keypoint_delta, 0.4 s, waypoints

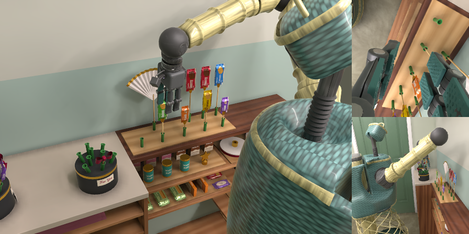R -6 569 962, -5 98 18, -54 -18 82, 40. Camera 815, 2 54 84, 100 -4 0

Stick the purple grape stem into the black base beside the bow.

R595477611510498486515506491
